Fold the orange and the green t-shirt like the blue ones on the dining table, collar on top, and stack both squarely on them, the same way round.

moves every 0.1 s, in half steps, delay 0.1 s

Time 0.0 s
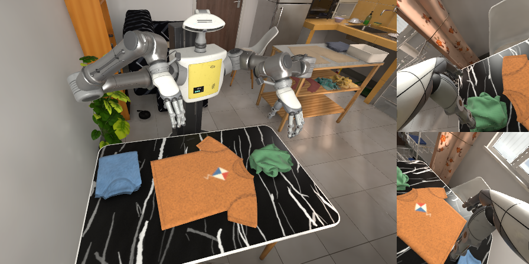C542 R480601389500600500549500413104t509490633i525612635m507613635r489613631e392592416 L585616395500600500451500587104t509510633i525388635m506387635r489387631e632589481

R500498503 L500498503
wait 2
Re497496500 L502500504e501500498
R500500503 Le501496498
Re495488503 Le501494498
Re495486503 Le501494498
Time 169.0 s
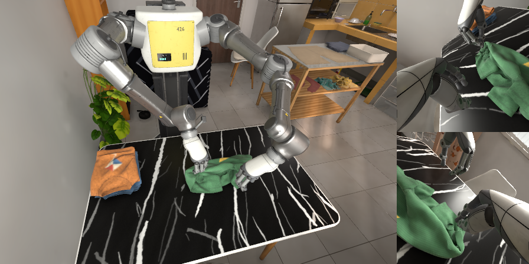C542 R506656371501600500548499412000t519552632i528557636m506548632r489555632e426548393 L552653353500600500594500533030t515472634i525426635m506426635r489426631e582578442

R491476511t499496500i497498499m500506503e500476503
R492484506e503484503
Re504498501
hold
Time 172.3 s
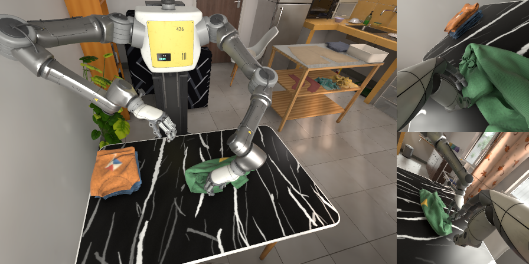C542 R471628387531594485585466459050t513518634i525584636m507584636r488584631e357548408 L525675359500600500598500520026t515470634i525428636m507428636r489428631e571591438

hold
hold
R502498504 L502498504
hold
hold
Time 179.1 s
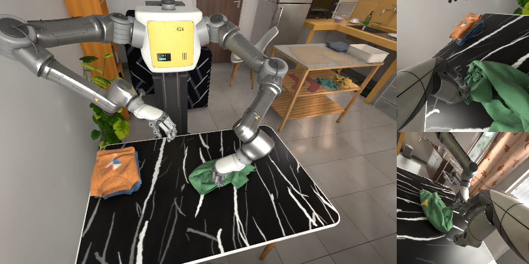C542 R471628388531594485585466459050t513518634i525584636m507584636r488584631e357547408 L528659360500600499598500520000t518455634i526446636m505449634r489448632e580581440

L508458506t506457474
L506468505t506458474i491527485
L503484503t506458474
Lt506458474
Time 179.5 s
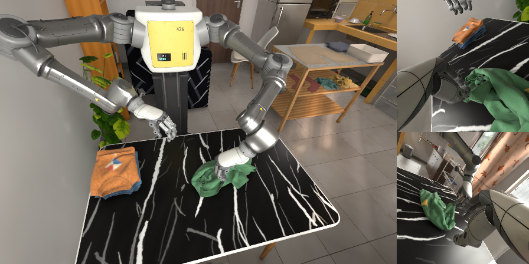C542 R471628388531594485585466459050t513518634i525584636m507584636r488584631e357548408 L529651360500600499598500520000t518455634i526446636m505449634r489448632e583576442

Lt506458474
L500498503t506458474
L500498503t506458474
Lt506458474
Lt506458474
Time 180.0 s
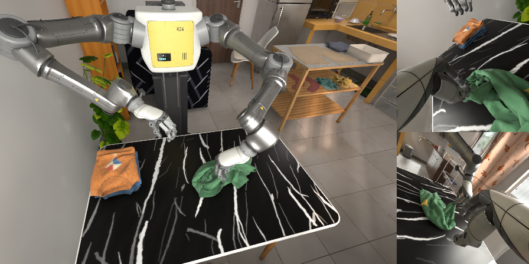C542 R471628388531594485585466459050t513518634i525584636m507584636r488584631e357547408 L529651360500600500598500520000t518454634i526446636m505449634r489448632e583576442

Lt506458474
L500498503501500498500t506459474
L500498503t506459475
Lt506459475
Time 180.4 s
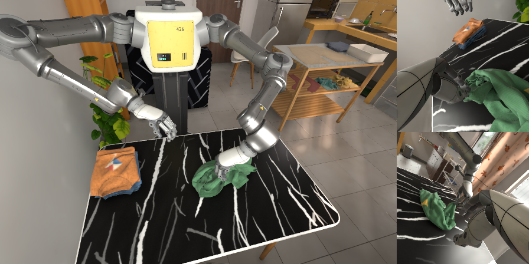C542 R471628388531594485585466459050t513518634i525584636m507584636r488584631e357547408 L530651360500600500598500520000t518453634i526446636m505449634r489449632e583576442

Lt506459475
Lt506459475
Lt506459475
Lt506459475
Lt506459475
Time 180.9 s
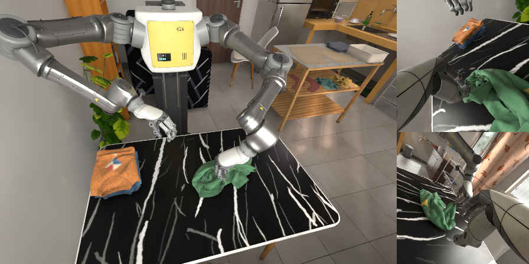C542 R471628388531594485585466459050t513518634i525584636m507584636r488584631e357547408 L529651360501600500598499520000t518453634i527446636m505449635r489449632e583576441

Lt506459475
Lt506459475
Lt506460475
Lt506460475
Lt506460475
Lt506460475
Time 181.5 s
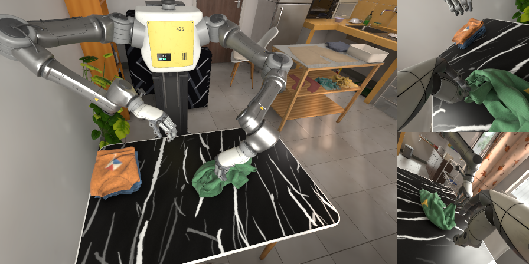C542 R471628388531594485585466459050t513518634i525584636m507584636r488584631e357547408 L529651360501600500598499520000t518452633i527445636m505449635r489448632e583576441

Lt505461476
Lt505461476
Lt505461476
Lt505462476
Lt505462476
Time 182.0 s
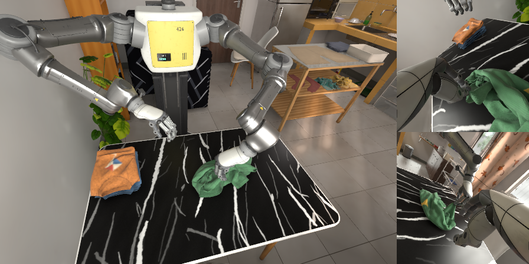C542 R471628388531594485585466459050t513518634i525584636m507584636r488584631e357547408 L529651360501600500598499520000t518451633i528444636m505449635r489449632e583576441

Lt505462476i489529485
Lt505462476
Lt505463476
Lt505465477
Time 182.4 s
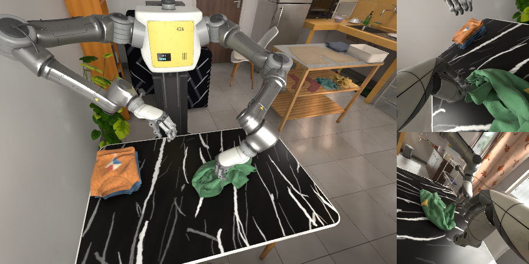C542 R471628388531594485585466459050t513518634i525584636m507584636r488584631e357547408 L529651360500600500598500520000t519448632i528442637m505450634r489449632e583576442

Lt505465477
Lt505465477i489531484
Lt505465477
R502496504 L503484505499500502500t505465477
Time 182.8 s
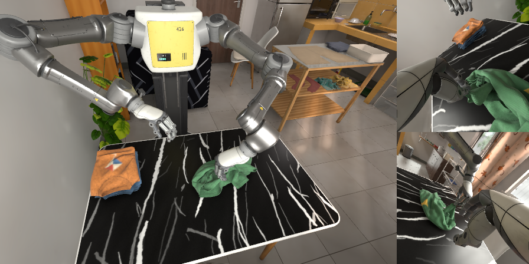C542 R471628388531594485585466459050t513518634i525584636m507584636r488584631e357548408 L529651360501600500598499520000t519447632i528442637m505451634r489449632e583576441

R503492505500498497500 L510460513498500506500t504467478
R505490507497496495500 L516440518498498509500t504467478
R504490508497496495500 L519434521498498509500t504467478e529472518
R504490508498494493500 L518434520497498510500t504467478e526472516
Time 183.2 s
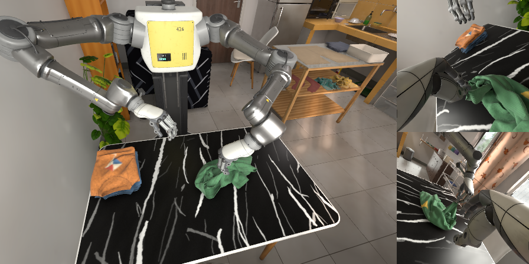C542 R472626388533593484585463461050t513518634i525584636m507584636r488584631e356549409 L532642363496600499598504520000t519446631i528442637m505451634r489449632e587573445

R505490507498494493500 L517436517498500512500t504467478m500511494
R505490504497496495500 L517436517500500510500t504467478
R505490507498496493500 L516436518500498510500t504467479
R505490507498496493500 L518434520500498510500t504468479
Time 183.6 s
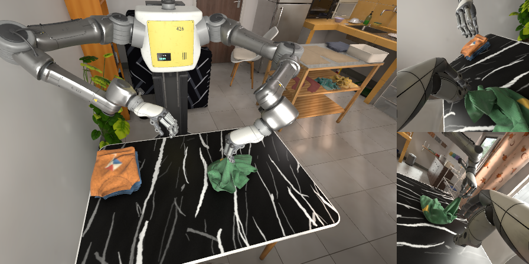C542 R473624389538591484584459465050t513518634i525584636m507584636r488584631e354552410 L535628366489599497597511521000t519446631i528442637m506452633r489449632e594567450

R505490507498496493500 L518434520498500509500t504468479e517476517
R504490508498496493500 L516434518498500509500t504468479e518474520
R504490508497496495500 L516436518500498510500t504468479e514482517
R505490507497496495500 L516436518500498510500t504468479e516482518
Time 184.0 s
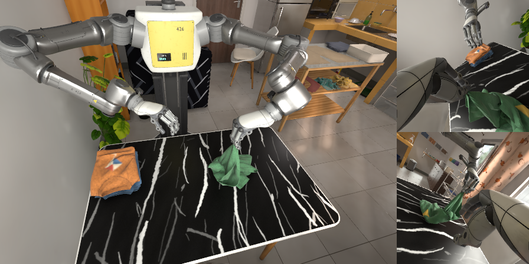C542 R474623390542589484583455468050t513518634i525584636m507584636r488584631e352556412 L538616369484599496596517521000t519445631i528442637m506453633r489449632e599562456

R508490506498494493500 L518438520500500510500t504468479e514482517
R505490507499494494500 L519436518498500512500t504468479e513484516
R502490507498496493500 L517434517498498512500t504469479
R503492505498496493500 L516436518497498513500t504469479
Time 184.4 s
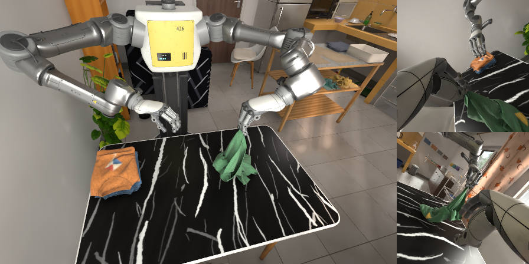C542 R476620391547587484582451472050t513518634i525584636m507584636r488584631e350560413 L542600373475597494594526522000t520445631i528443637m506453633r489449632e603557461

R503492505498496493500 L517434517497498513500t504469479
R503492505498496493500 L517436517497498513500t504469479
R503492505499496492500 L517436517496498515500t504469479e510486519
R503492505499496492500 L517436517496498515500t504469479
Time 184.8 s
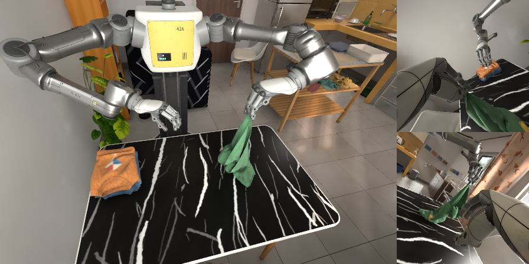C542 R476619392551585484581447475050t513518634i525584636m507584636r488584631e348566415 L545588376467594491591534523000t520445630i528443637m506454632r489449632e607554467

R502492507498496493500 L517434517496498515500t504469479
R503492505498498493500 L517436517497498513500t504469479
R503492505498498493500 L517438517497498513500t504469479
R502492504498496493500 L517436517496496515500t504469479
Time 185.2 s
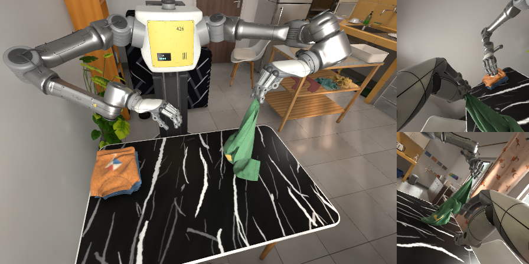C542 R477617393556581485578442478050t513518634i525584636m507584636r488584631e346573418 L549572379457589487586545523000t520445630i528443637m506454632r489449632e609551472

R502492504498496493500 L519436515496496515500t504469479
R503492505498496490500 L516436515496498515500t504469479e503512505
R504494508498496490500 L516436515496498515500t504469479e503526497
R503494505498496493500 L516438515497498513500t504469479e501528496
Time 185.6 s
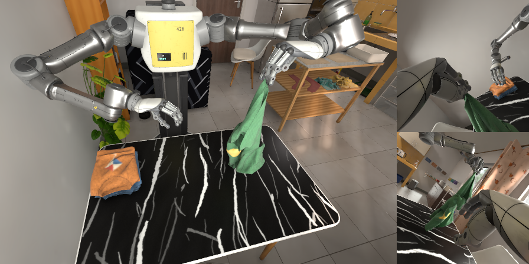C542 R478616394561578485575437481050t513518634i525584636m507584636r488584631e345582421 L553558382448584483580555524000t520445630i528443637m506454632r489449632e611550476

R503492505498496493500 L517436517497498513500t504469479e500520497
R502494504498496493500 L516438518497498516500t504469479e500518497
R502492504498496493500 L514436517496498515500t504469479e498516496
R503490505498496493500 L514436517496498515500t504469479e498518490
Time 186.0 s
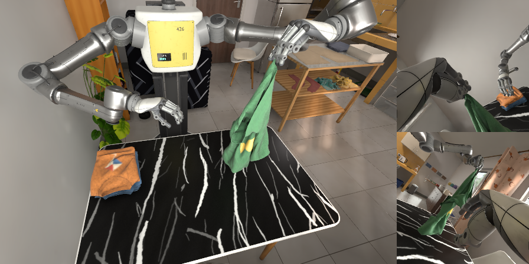C542 R479614394565574486573433485050t513518634i525584636m507584636r488584631e345591424 L557545385440577480574563524000t520445630i528443637m506454632r489449632e612555478

R502492507499498492500 L516436515496498515500t504469479e496516489
R501494506498498493500 L514448514498498512500t504469479e496510489
L505474509t504469479
L497494503499500502500t504469480
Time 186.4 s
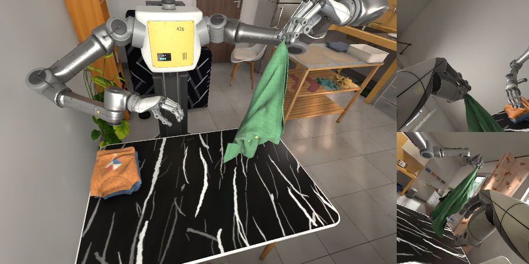C542 R480613395569571486570430487050t513518634i525584636m507584636r488584631e345597427 L560533388434571477567570524000t520445630i528443637m506455632r489449632e612557477

R500498500 L497498500t504469480
Lt504469479
Lt504469479
Lt504469479
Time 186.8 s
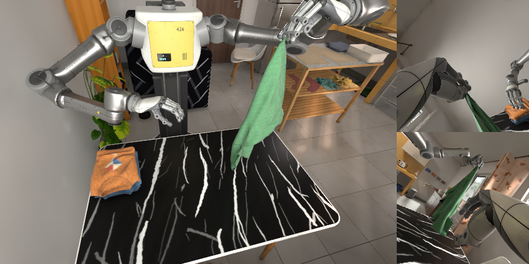C542 R480613395569571486570430487050t513518634i525584636m507584636r488584631e345598427 L560533388433571477567570523000t520445630i528443637m506455632r489449632e612558477

L496498502t504469479
Lt504469479
Lt504469479
L497498503t504469479
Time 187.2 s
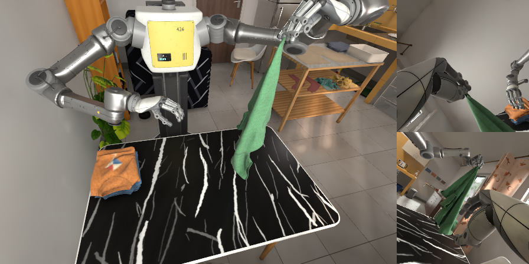C542 R480613395569571486570430487050t513518634i525584636m507584636r488584631e345598427 L559533388434571477567570523000t520445630i528443637m506455632r489449632e612558477

Lt504469479
Lt504469479
Lt504469479
Lt504469479
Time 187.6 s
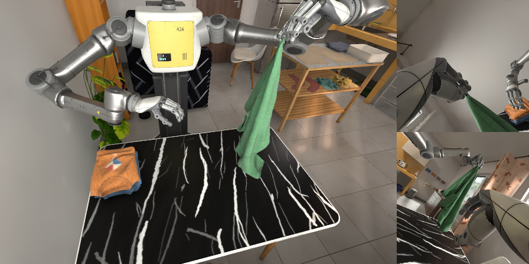C542 R480613395569571486570430487050t513518634i525584636m507584636r488584631e345598427 L559533388433571477567570523000t520445630i528443637m506455632r489449632e612558477

Lt504469479
Lt504469479
Lt504469479
Lt504469479
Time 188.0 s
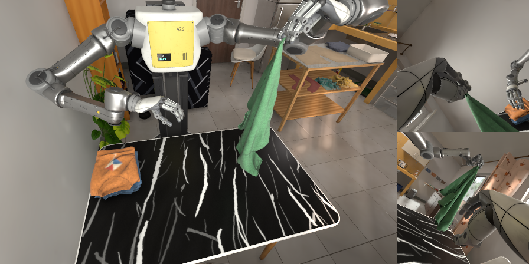C542 R480613395569571486570430487050t513518634i525584636m507584636r488584631e345598427 L559533388434571477567570523000t520445630i528443637m506455632r489449632e612558477

Lt504469479
Lt504469479
Lt504469479
Lt504469479
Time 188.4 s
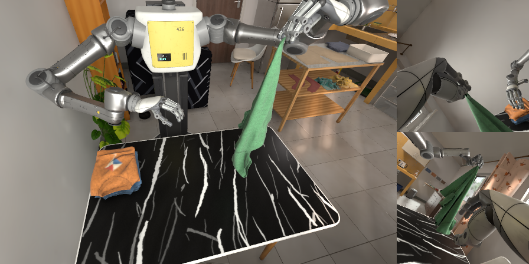C542 R480613395569571486570430487050t513518634i525584636m507584636r488584631e345598427 L559533388434571477567570523000t520445630i528443637m506455632r489449632e612558477

Lt504469479
Lt504469479
Lt504469479
Lt504469479
